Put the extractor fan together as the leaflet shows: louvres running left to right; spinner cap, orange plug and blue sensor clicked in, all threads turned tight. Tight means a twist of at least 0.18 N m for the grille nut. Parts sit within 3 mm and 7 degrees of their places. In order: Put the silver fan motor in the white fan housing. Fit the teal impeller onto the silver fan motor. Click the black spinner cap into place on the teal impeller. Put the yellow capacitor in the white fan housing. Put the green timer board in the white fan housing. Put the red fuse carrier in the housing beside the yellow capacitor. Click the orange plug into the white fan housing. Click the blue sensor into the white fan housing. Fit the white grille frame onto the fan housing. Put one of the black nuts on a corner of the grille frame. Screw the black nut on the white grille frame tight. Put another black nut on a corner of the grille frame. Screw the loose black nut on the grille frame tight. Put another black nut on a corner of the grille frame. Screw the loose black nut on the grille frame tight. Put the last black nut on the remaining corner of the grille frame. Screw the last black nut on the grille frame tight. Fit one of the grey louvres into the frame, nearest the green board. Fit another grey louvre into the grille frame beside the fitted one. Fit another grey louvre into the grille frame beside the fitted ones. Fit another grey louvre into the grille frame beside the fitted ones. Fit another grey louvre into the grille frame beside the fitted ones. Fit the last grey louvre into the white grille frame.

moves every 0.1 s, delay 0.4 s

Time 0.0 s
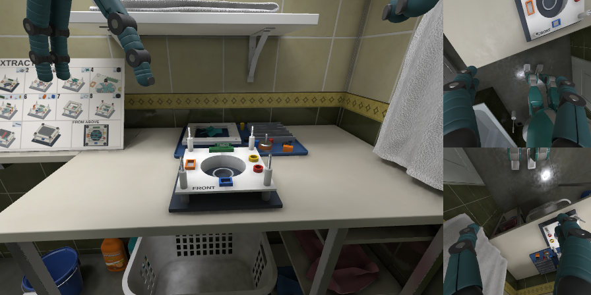C525 R544490277499600500406499535126t500425646i512574647m488574647e612440243 L463503314500600500593500464126t500575645i512426647m488426647e390455298 E520525

hold
B501501503
B503503511
B506506522
B508509533
B511513543
B513515552
B515517560
B517519566
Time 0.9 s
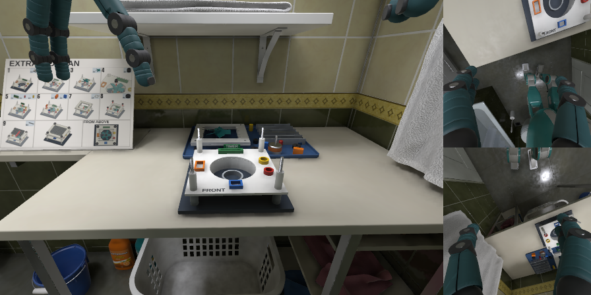C524 R542492279499600501406499534126t500425646i512574647m488574647e610442245 L460505315500600500594500465126t500575645i512426647m488426647e389456300 E520525

B518521571
B518523575
B519523578
B519523579
B519523577
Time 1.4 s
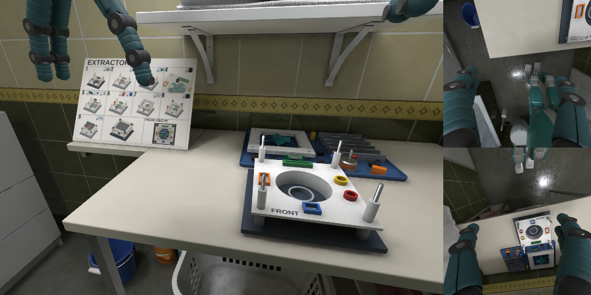C525 R542491281499600500405499531126t500425646i512574647m488574647e613441246 L459504314500600500595500468126t500575645i512426647m488426647e390456297 E520525

B519522575
B518521571
B516519566
B514517559
B512515551
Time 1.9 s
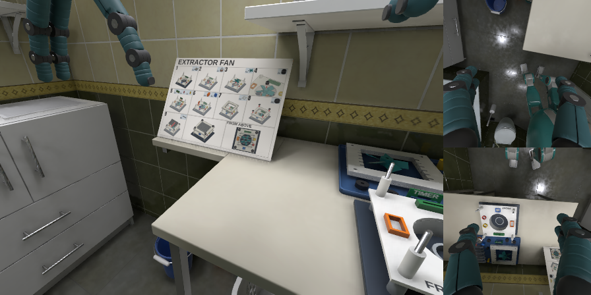C525 R544489281499600500405499531126t500425646i512574647m488574647e614439245 L460503314500600500595500468126t500575645i512426647m488426647e391454297 E520525

B511512542
B508509531
B506506521
B503503510
hold
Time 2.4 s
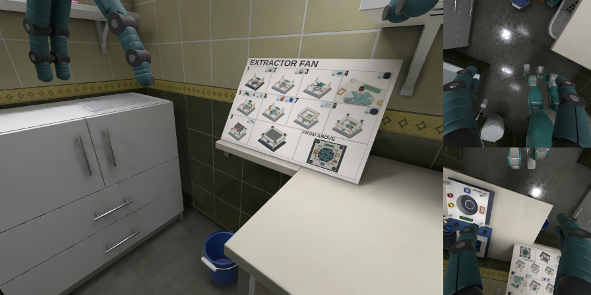C525 R540492280500600500406500533126t500425646i512574647m488574647e609443245 L458506315500600500594500466126t500575645i512426647m488426647e387457298 E520525

hold
R500502500e501507503 L500502500e500505501 B500500500
R500510501499500500500e502529512 L500511500499500500500e502522506
R500519501498500500500e502549520 L500519500498500501500e503538510
R500520501e501553521 L500520501e504542511
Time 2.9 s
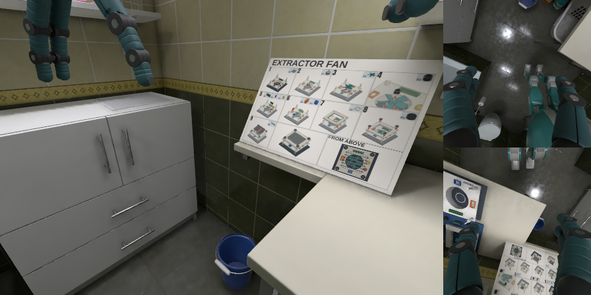C525 R542490279500600500406499535126t500425646i512574647m488574647e609441246 L460504316500600499593500464126t500575645i512426647m488426647e387455300 E520525

R500512500501500500500e498541517 L501512500501500500500e503534508
R500503498502500499500e497525511 L500503499502500499500e503523505
Re497509505 L500497499e503510503
hold
L500501500
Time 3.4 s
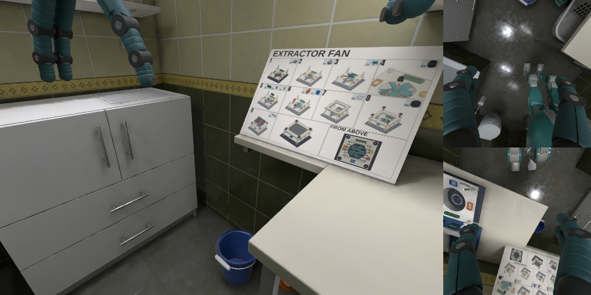C525 R543490280499600499406499534126t500425646i512574647m488574647e611449253 L461503315500600498594500465126t500575645i512426647m488426647e389460302 E520525

hold
hold
E488500
E464501
E431501
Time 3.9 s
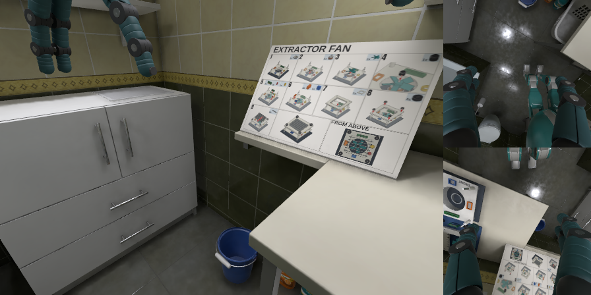C525 R545490283500600501406500534126t500425646i512574647m488574647e612457260 L463504319501600500594499465126t500575645i512426647m488426647e392467307 E520525

E399502
E373502
E358503
E354503
E364503
E384502
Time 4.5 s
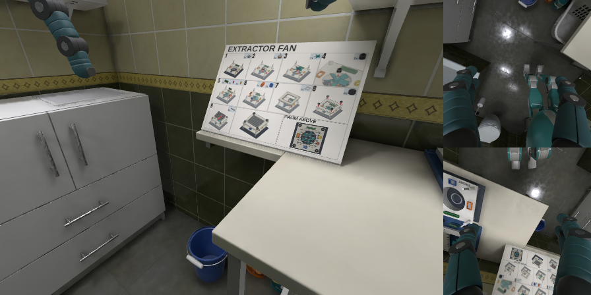C526 R534490286500600500401500516126t500425646i512574647m488574647e604457276 L447503306501600500598499482126t500575645i512426647m488426647e379467282 E507525

E415501
hold
hold
hold
hold
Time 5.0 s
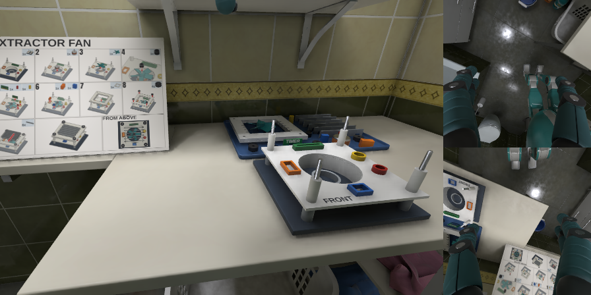C526 R485488295499600500416500446126t500425646i512574647m488574647e544454335 L406501252501600500585499553126t500575645i512426647m488426647e372464188 E464526

hold
hold
hold
B501500499
B505501489
B513503471
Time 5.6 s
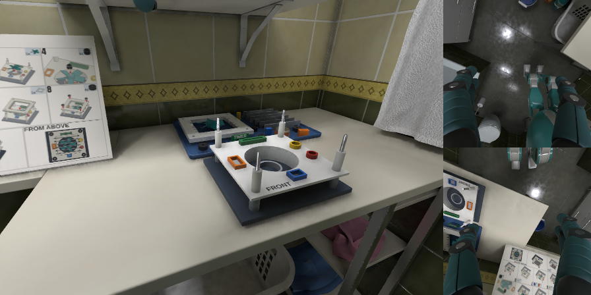C527 R468490287499600500429500429126t500425646i512574647m488574647e517457338 L400503228501600500571499570126t500575645i512426647m488426647e381467158 E454526

B521504454
R497501502 B525505444
B527505441
B524504445
B519503457
B511502476
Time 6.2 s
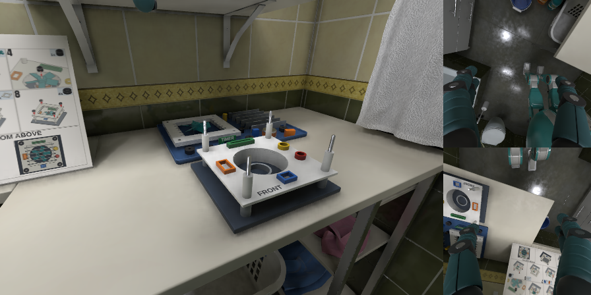C526 R468491291499600500430500429126t500425646i512574647m488574647e515458342 L401505232501600500571499570126t500575645i512426647m488426647e384468159 E454526

hold
hold
hold
hold
hold
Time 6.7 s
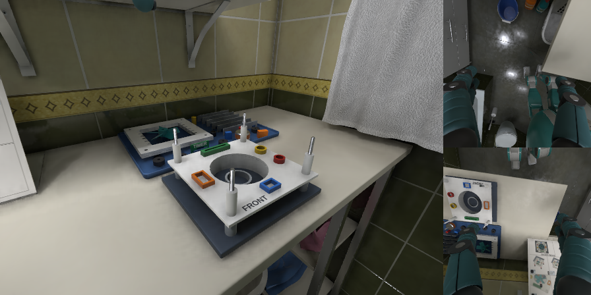C526 R470488288500600500430499429126t500425646i512574647m488574647e519455340 L403502229501600500571499571126t500575645i512426647m488426647e385465158 E454526

hold
hold
R503503506500505500500t500503500i500497500m500497500e511494503
R505507513501511501500t500512500i500489500m500489500e521488505
R507509518501515501500i500488500m500488500e528485506
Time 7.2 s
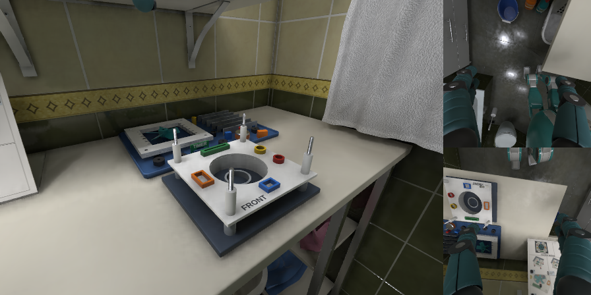C526 R470488288500600500430500428126t500425646i512574647m488574647e519455340 L403502228501600500571499571126t500575645i512426647m488426647e385465159 E454526

R509511521501518501500t500510499i500489499m500489499e529489505
R509512523502519502500t500507499i500490499m500490499
R509512523502519502500t500506500i500489500m500489500
R510513522501519501500t500506500i500488500m500488500
R509512522501519502500t500506500i500487500m500487500
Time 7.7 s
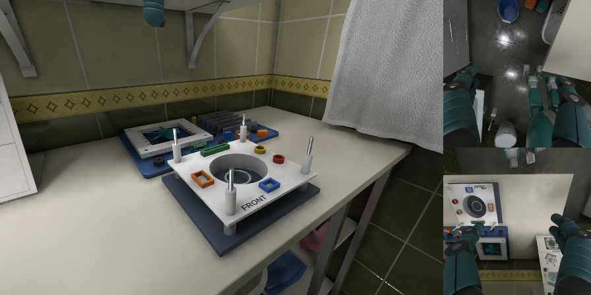C526 R472491294499600501419500442109t500436646i512562647m488562647e526450342 L403502228501600500571499571126t500575645i512426647m488426647e385465159 E454526

R509512522501519502500t500508500i500488500m500488500
R509512523501519502500t500508500i500488500m500488500
R509512523501519502500t500509500i500489500m500489500
R509512522502519502500t500509500i500495500m500495500
R509512522502519503500t500509500i500496500m500496500
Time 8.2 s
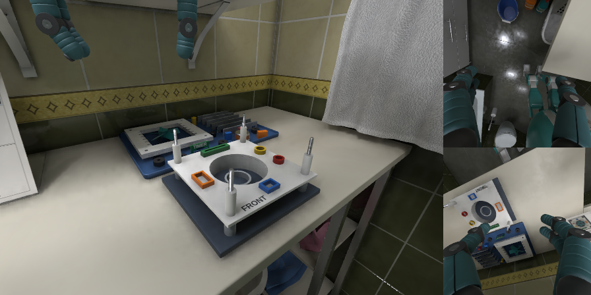C526 R477498307496600504403498474082t500446645i512545646m488545646e540451344 L403502228501600500571499571126t500575645i512426647m488426647e385465159 E454526

R509512522501519503500t500510500
R510512523501519503500t500503500i500496500m500496500
R509512523501519503500t500511498i500490498m500490498
R509512522501519504500t500502500i500499500m500499500
R509512522502519504500t500511498i500495499m500495499
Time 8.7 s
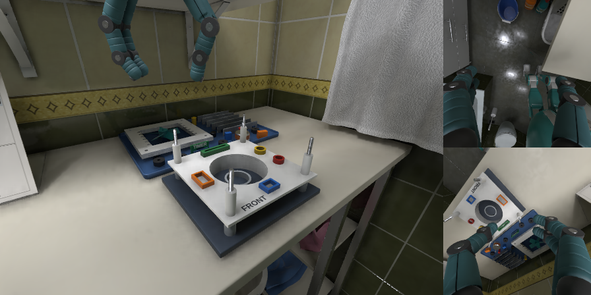C525 R482504320494600508401494508058t500459646i512534647m488534647e552452346 L405500228501600500569499572126t500575645i512426647m488426647e388464158 E454526

R509512522502519504500t500499501i500505501m500505501
R509512523501518504500
R510512523500518504500
R510512523501519504500
R509512522501519504500
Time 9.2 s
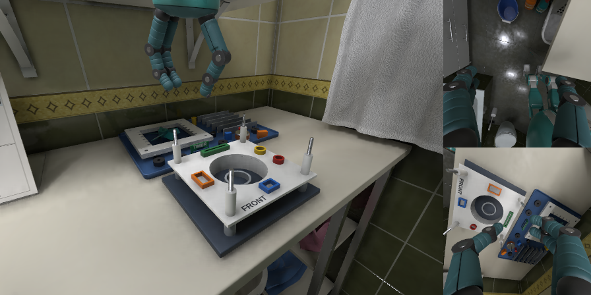C525 R486510333491599512411487543041t500470644i512528646m488528646e563453345 L405500228501600500569499572126t500575645i512426647m488426647e388464158 E454526

R509512522501519505500
R509512522501518506500
R510512522501518506500
R509512522501518506500
R509512522501518506500
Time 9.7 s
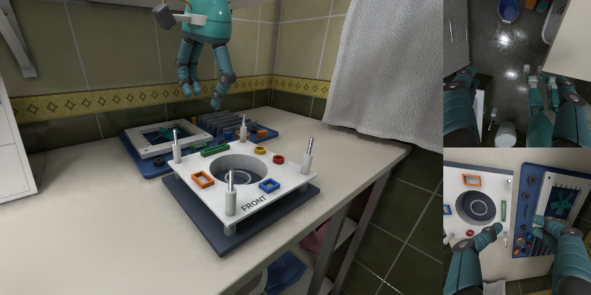C525 R491517345489598516433480571049t500466646i512532647m488532647e571453343 L405500228501600500569499572126t500575645i512426647m488426647e388464158 E454526

R509513522501518506500
R510513522500518506500
R510513521500518507500
R510514520500518507500
R511514519500519506500
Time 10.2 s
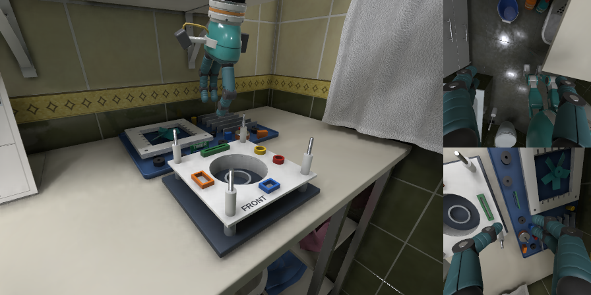C525 R496524358485596522463474589049t500466646i512532647m488532647e578452340 L405500228501600500569499572126t500575645i512426647m488426647e388464158 E454526

R511514518499519505500
R511514517498518504500
R512515514496517503500
R512514511494518501500
R512513509493518499500
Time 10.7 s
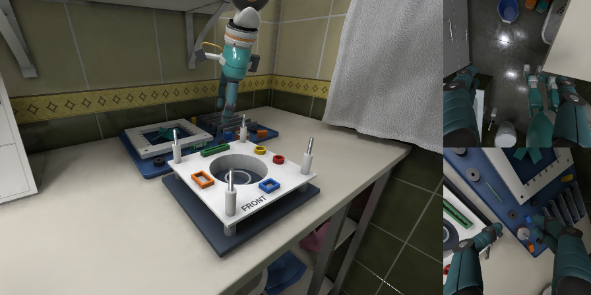C525 R501531369482595527500473596049t500466646i512532647m488532647e581453339 L405500228501600500569499572126t500575645i512426647m488426647e388464158 E454526

R511511507493517498500
R511510505492516496500
R510508504491515495500
R508506503490514494500e488507506
R506504502492513495500e489505505
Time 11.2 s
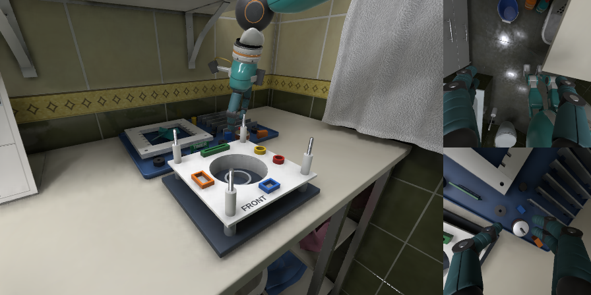C525 R507539376489597522533483593049t500466646i512532647m488532647e581456339 L405500228501600500569499572126t500575645i512426647m488426647e388464158 E454526

R504503501494510495500e491506504
R503502501497505497500e495503502
R501505500
R500503500
R500503500500500500500
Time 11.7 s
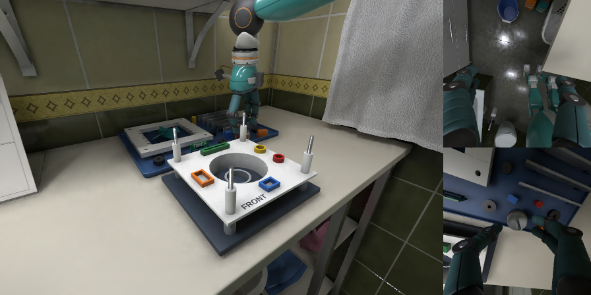C526 R514543376502600508557492582049t500466646i512532647m488532647e576460339 L403501228501600500571499571126t500575645i512426647m488426647e385465159 E454526

hold
R500501500
hold
hold
hold
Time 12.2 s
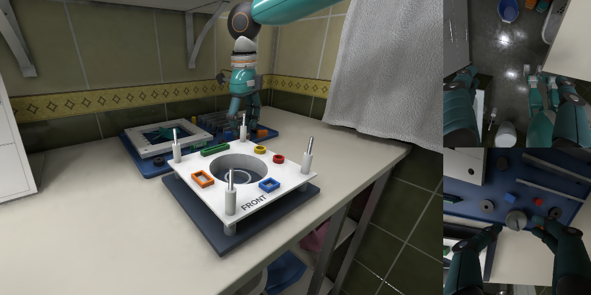C526 R514545376504600506559493580049t500466646i512532647m488532647e575462340 L403501228501600500571499571126t500575645i512426647m488426647e385465159 E454526

R498504500
R497508501
R498510501
R499510500
R500507499
hold
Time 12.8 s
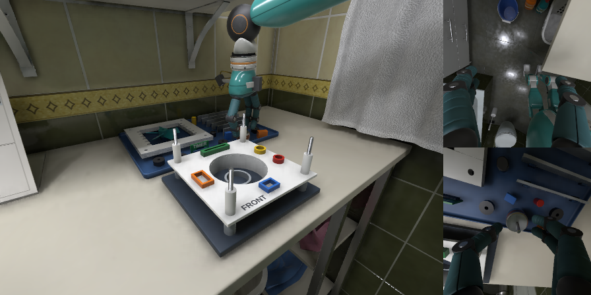C526 R514547376504600506559493580049t500466646i512532647m488532647e575463340 L403501228501600500571499571126t500575645i512426647m488426647e385465159 E454526

hold
Rt500504500i500496500m500496500
Rt500505500i500495500m500495500
Rt500505500i500495500m500495500
Rt500505500i500495500m500495500
Rt500506500i500495500m500495500
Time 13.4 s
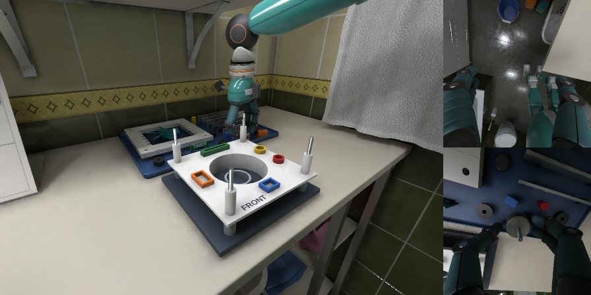C526 R513550376504600506559493580049t500466646i512532647m488532647e573465340 L403501228501600500571499571126t500575645i512426647m488426647e385465159 E454526

Rt500505500i500495500m500495500
Rt500501500i500500499m500495500
Rt500508497i500494498m500494498
Rt500516494i500488496m500489496
Rt500523491i500483495m500484494
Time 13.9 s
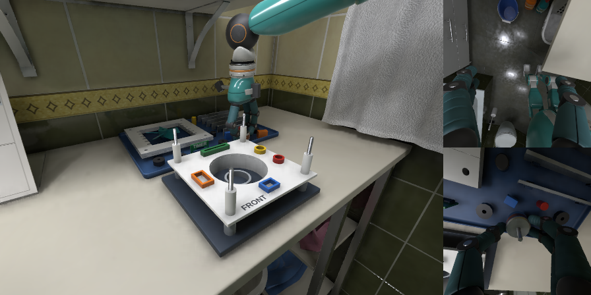C526 R513550376504600506559493580035t500474646i512526647m488525647e573465340 L403501228501600500571499571126t500575645i512426647m488426647e385465159 E454526

R500499500i500483495
R500495500m500484495
R499490499
R495487492502500501500
R490485483505500503500
R483484474508500505500
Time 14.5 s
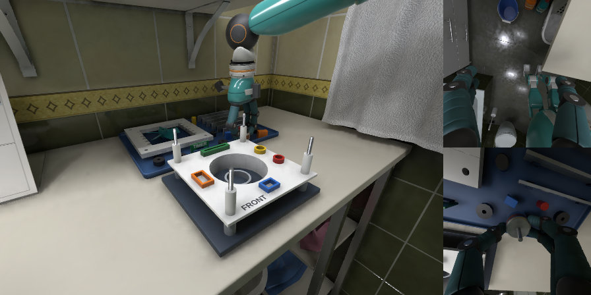C526 R513550376504600506559493580031t500476645i512525646m488524646e573465340 L403501228501600500571499571126t500575645i512426647m488426647e385465159 E454526

R477482467509500505500
R474480463506500503500
R474479462
R481483459498500499500
R490489456495500498500e488498504
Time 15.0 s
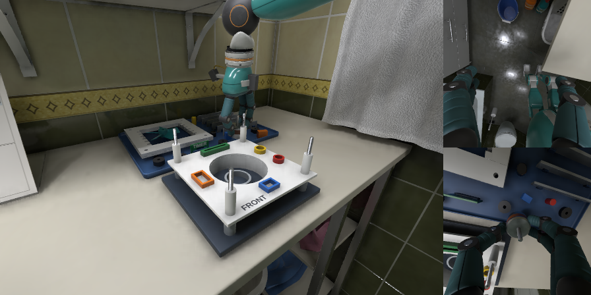C526 R508542367499599515559489580031t500476645i512525646m488524646e576461339 L403501228501600500571499571126t500575645i512426647m488426647e385465159 E454526

R503496455494500497500
R514502455493500497500
R518508461494500497500
R517514466495500497500
R513513476497500498500
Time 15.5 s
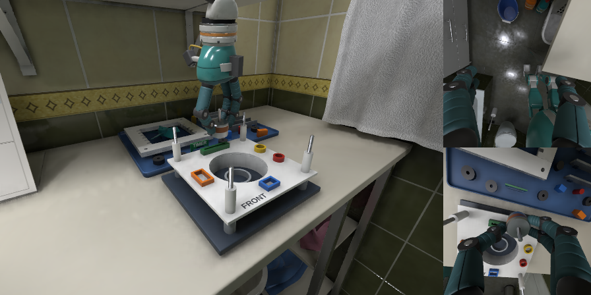C526 R498533345499599514559489580031t500476645i512525646m488524646e572459341 L403501228501600500571499571126t500575645i512426647m488426647e384465159 E454526

R508509486498500499500
R504504493
R501501498499500499500
hold
hold
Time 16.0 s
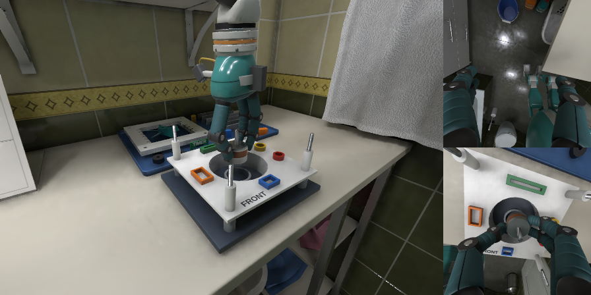C526 R506538327503600507559493580031t500476645i512525646m488524646e574459340 L403500228501600500571499571126t500575645i512426647m488426647e384464159 E454526

hold
Re503505500
Re503513499
R500500499e503516499
Re503516499
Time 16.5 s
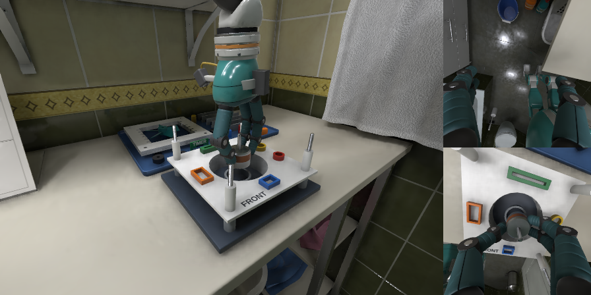C526 R507538326505600505559493580031t500476645i512525646m488524646e574459340 L403500228501600500571499571126t500575645i512426647m488426647e384464159 E454526

Re503519499
Re504519498
Re503519498
Re503521498
Re502522497
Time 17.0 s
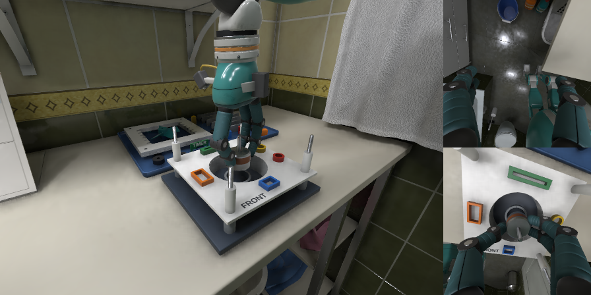C526 R507539326505600505559493580031t500476645i512525646m488524646e576466340 L403501228501600500571499571126t500575645i512426647m488426647e384465159 E454526

hold
hold
hold
hold
hold
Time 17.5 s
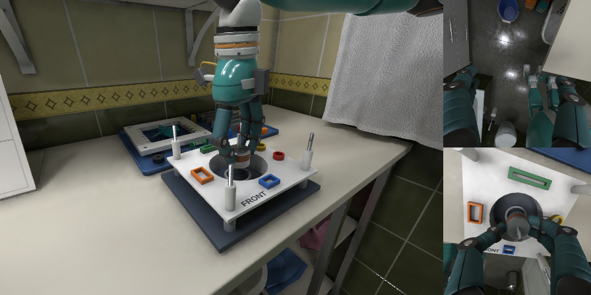C526 R507538326504600505559493580031t500476645i512525646m488524646e577476339 L403500228501600500571499571126t500575645i512426647m488426647e384464159 E454526

hold
R500502500
R500504500
hold
R500502500
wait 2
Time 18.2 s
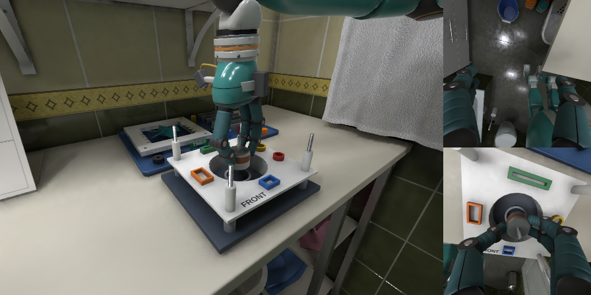C526 R507539326504600505559493580031t500476645i512525646m488524646e577478338 L403500228501600500571499571126t500575645i512426647m488426647e384464159 E454526

hold
R500504499501500501500
R499509499502500501500
R500508499
R500505500
R500506500
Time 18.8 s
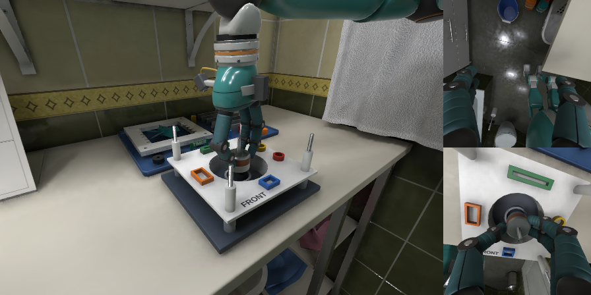C526 R507540326504600505559493580031t500476645i512525646m488524646e577478338 L403500228501600500571499571126t500575645i512426647m488426647e384464159 E454526

R500507500
hold
hold
hold
R500503500
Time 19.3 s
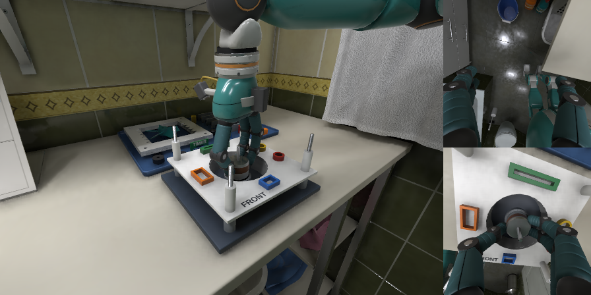C526 R507544326504600507559492580031t500476645i512525646m488524646e577481338 L403500228501600500571499571126t500575645i512426647m488426647e384464159 E454526

R500507500t500516495i500488497m500488497
Rt500505498i500496499m500496499
R500501500t500499500i500501500m500501500
Rt500498500i500502500m500502500
Rt500497500i500503500m500503500
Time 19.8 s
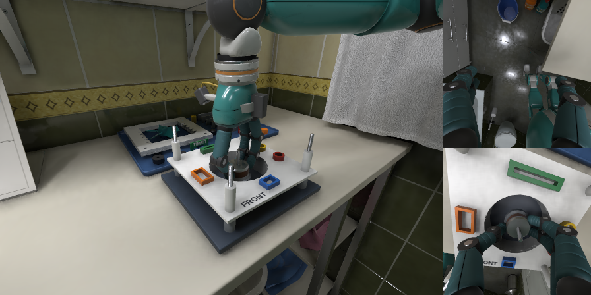C526 R507546326504600507559492580031t500476645i512525646m488524646e578482338 L403500228501600500571499571126t500575645i512426647m488426647e384464159 E454526

Rt500496500i500503500m500504500
Ri500503500
Rt500497500i500501500m500502500
R500499500t500499500
R500490500t500499500
R500480500
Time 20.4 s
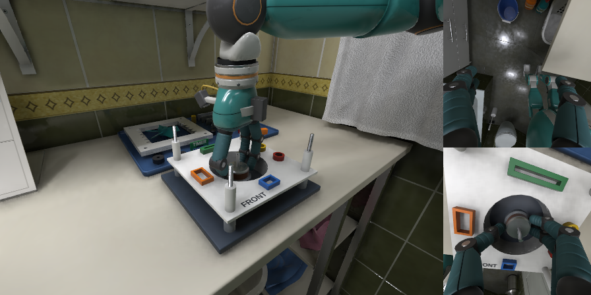C526 R507547326503600507559492580040t500472645i512529646m488528647e578482338 L403500228501600500571499571126t500575645i512426647m488426647e384464159 E454526

R500472500i500501500m500501500
R498469502500500501500t500503500i500496500m500496500
R488478515501500502500t500504500m500495500
R478491528503500503500i500495500m500495500
R471502538504499504500t500504500i500496500m500496500
R467508542505499504500t500504499i500496499m500496499
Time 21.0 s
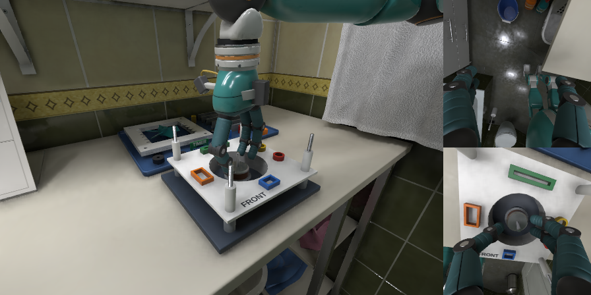C526 R507540326503600507559492580043t500470645i512529646m488529647e578478338 L403500228501600500571499571126t500575645i512426647m488426647e384464159 E454526

R465513542506500504500t500502500i500498500m500499500
R464516541507500504500t500504499i500496499m500496499
R463517540506500504500t500500501i500500501m500500501
R461514540t500503500i500497500m500497500
R461508541498499501500t500498501i500502501m500502501
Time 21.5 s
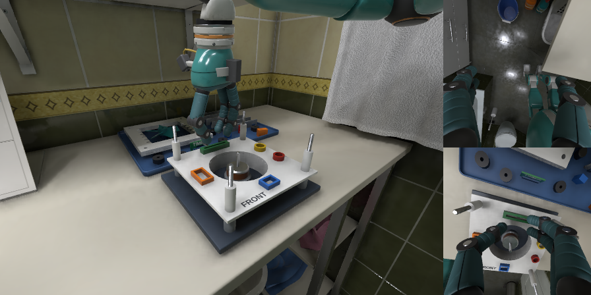C526 R495535341498599512559492580031t500475645i512524646m488523646e571480340 L403500228501600500571499571126t500575645i512426647m488426647e384464159 E454526

R461503541494499499500e451501503
R465499536492500497500m500502500
R470497530491500496500i500501500
R476497524492500497500
R481498517494500498500
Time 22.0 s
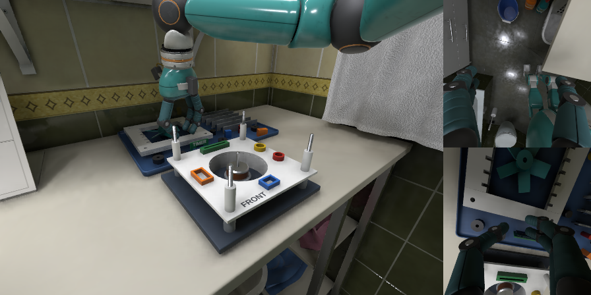C526 R474542363493598517559490580026t500478645i512521646m488521646e552489342 L403500228501600500571499571126t500575645i512426647m488426647e384464159 E454526

R488500510497500499500
R495503504
R500504501
R501503500
R500501500
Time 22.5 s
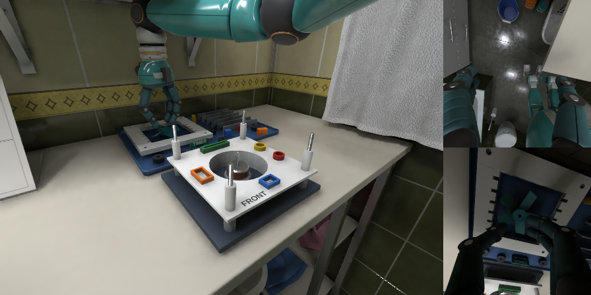C526 R459541378499600501559500581030t500476645i512523647m488523647e525485340 L403500228501600500571499571126t500575645i512426647m488426647e384464159 E454526

hold
R500501500
hold
hold
hold
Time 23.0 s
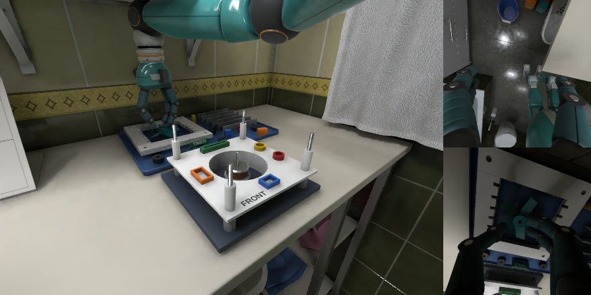C526 R457544380499600501558500581030t500476645i512523647m488523647e521486341 L403501229501600500570499571126t500575645i512426647m488426647e385465159 E454526

R500503502499500499500
R501506503
R500508502
R500509501
R500506500
hold
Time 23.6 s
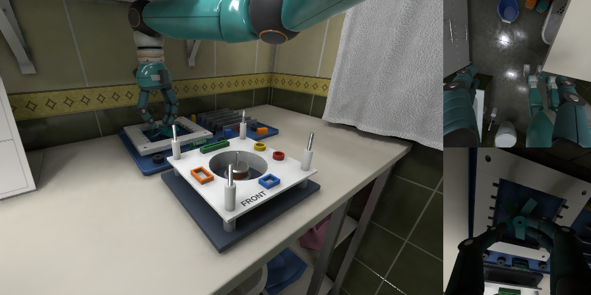C526 R457544380500600500558500581030t500476645i512523647m488523647e521486341 L403501228501600500570499571126t500575645i512426647m488426647e385465159 E454526

hold
Rt500504500i500496500m500496500
Rt500505500i500495500m500495500
Ri500495500
Rt500505500i500495500m500495500
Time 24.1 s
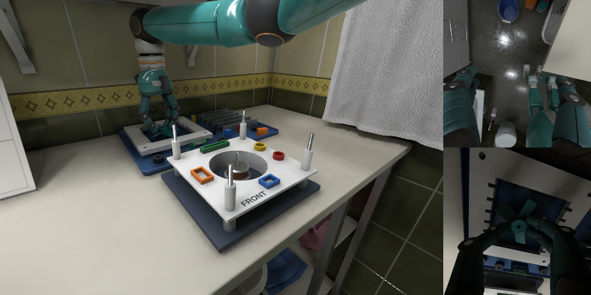C526 R457548380500600500558500581030t500476645i512523647m488523646e520488340 L403501228501600500570499571126t500575645i512426647m488426647e385465159 E454526

Rt500501500i500494500m500495500
Ri500494500
Rt500499500i500493500m500501500
Ri500493499
Ri500492499
